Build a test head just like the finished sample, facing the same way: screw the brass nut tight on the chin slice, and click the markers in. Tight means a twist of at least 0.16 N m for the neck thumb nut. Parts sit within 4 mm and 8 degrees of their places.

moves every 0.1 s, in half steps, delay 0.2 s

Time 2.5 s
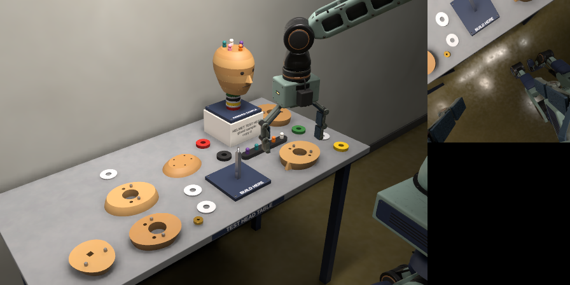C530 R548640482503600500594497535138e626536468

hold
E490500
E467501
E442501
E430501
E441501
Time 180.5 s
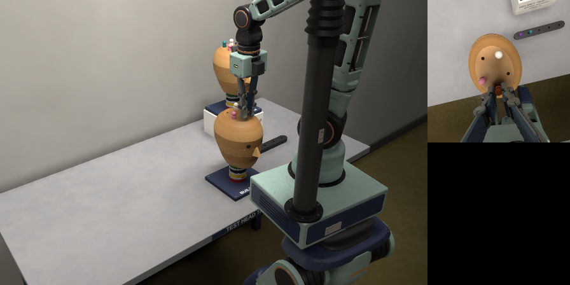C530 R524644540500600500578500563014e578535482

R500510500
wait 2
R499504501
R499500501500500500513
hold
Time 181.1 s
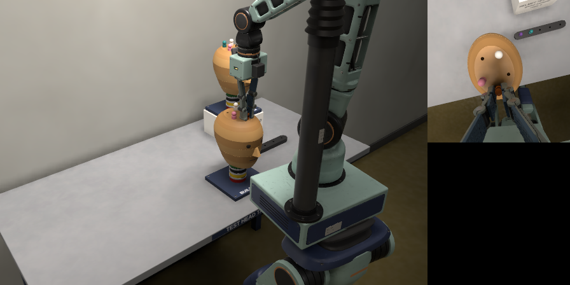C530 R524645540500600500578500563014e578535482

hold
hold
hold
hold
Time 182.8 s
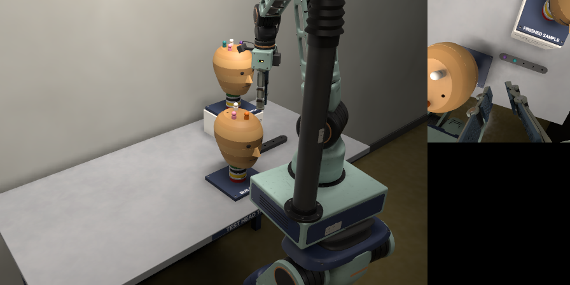C530 R539653574500600499528501596032e552537498

R496612547504460499503
R495610545504460502500
R496606544503462503500
R497588535501470501500e484550569
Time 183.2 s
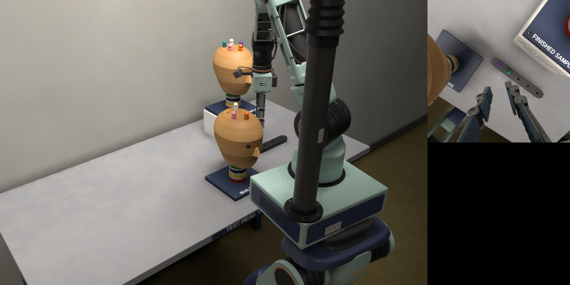C530 R539677585501600499497501600034e536547518

R495562524503478500500
R494532511503488500500
hold
R500500500501500501500
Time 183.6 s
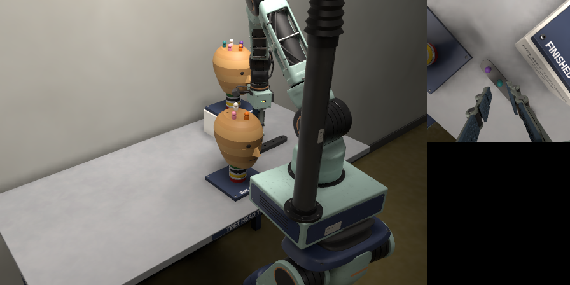C530 R539694592501600499476501597035e533558534

hold
hold
R497520500500500500497
R496540501500500500493
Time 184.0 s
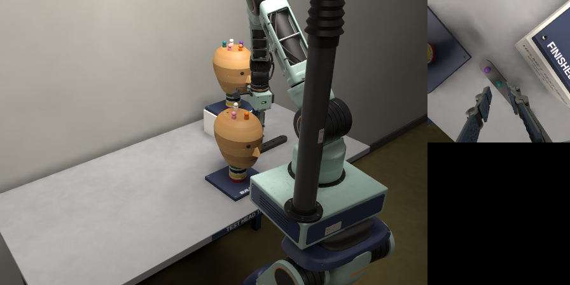C530 R539694592500600500476500597035e533558534

R497548503
R499540501
R501524499
hold
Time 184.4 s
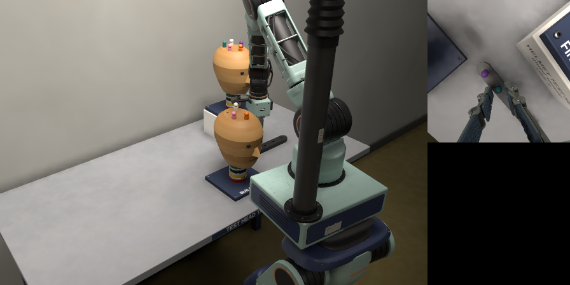C530 R538703593500600500476500597028e532563540

hold
R500498500500500500472
hold
hold
hold
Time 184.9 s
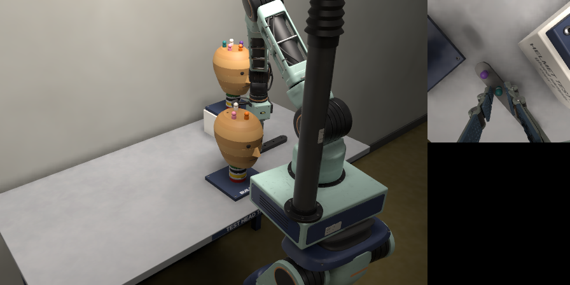C530 R538704593500600500475500597028e532563540

hold
hold
hold
hold
hold
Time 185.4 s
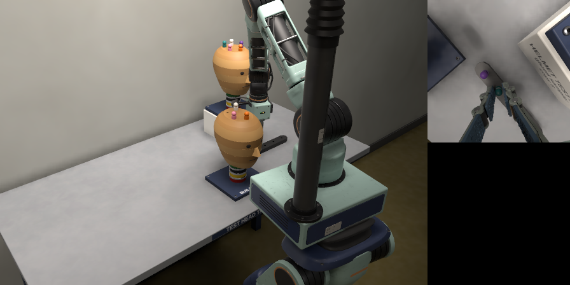C530 R538704593500600500475500597015e532563540

hold
hold
hold
R500474500
R496442498
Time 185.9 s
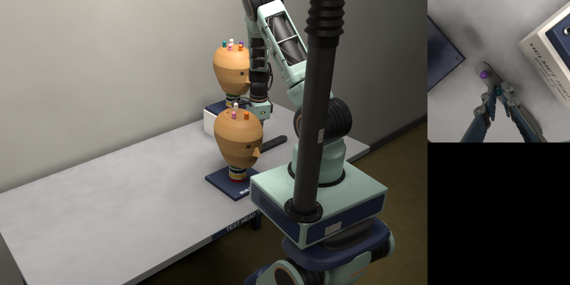C530 R538704593500600500475500597013e532563540

R481416491500502500500e496456442
R465402483500504500500e492452429
R454398477500506500500
R450402472499506499500
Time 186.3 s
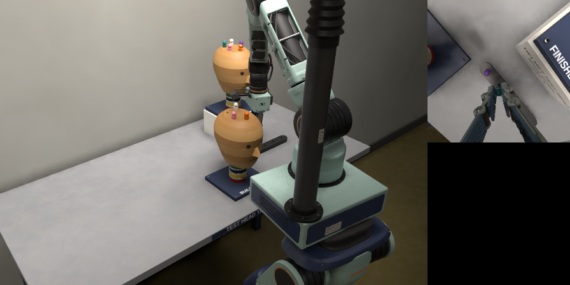C530 R537693592500600500476499597013e532557533

R446402470497506500500
R443402470497506500500
R445402469
R445404469499504499500
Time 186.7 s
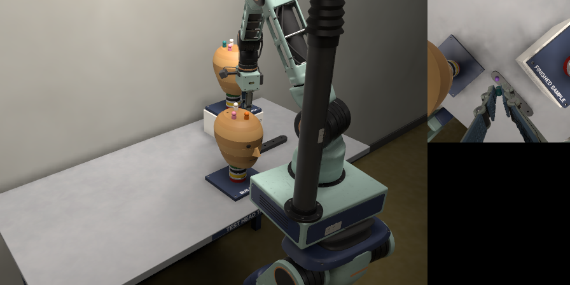C530 R526671586500600501480499598013e534547516

R444404465497508500500
R445408458497508500500
R452418444499506501500
R462436429500506500500
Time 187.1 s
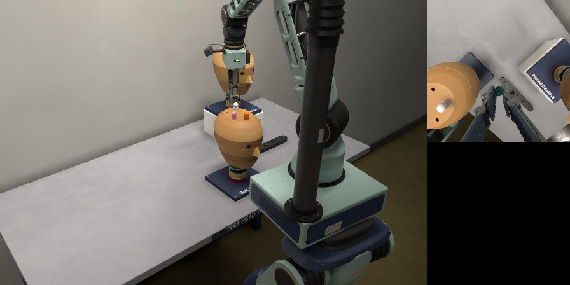C530 R514650579500600501485499599013e540541504

R482462414499508499500
R500484408497508500500
R515500421
R520506444497502500500
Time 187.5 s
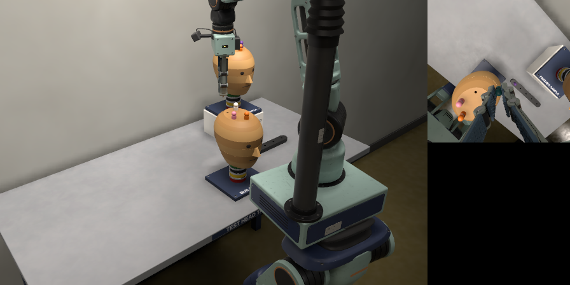C530 R506636564500600501490499600013e552536494

R511506471
hold
R500500500
hold
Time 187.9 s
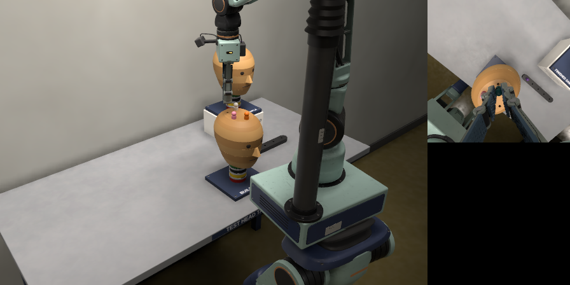C530 R509636551500600500493500600013e563535489

R500502500
R500518500
R501534501
R501534501
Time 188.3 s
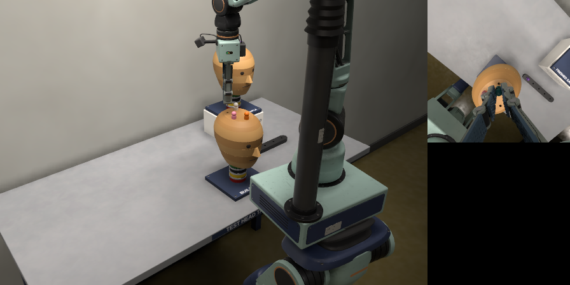C530 R509636551500600500493500600013e563535489

R500524500
hold
R501504499
hold
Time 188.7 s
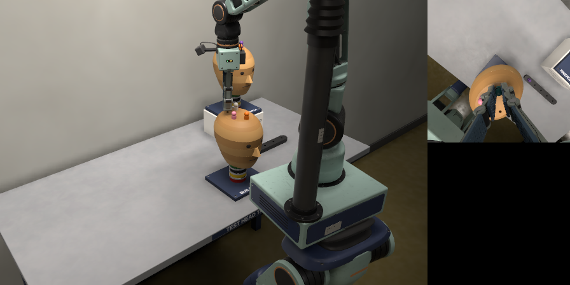C530 R509643551500600500493500600013e560535490

hold
R500514500
R500524500
R500522500
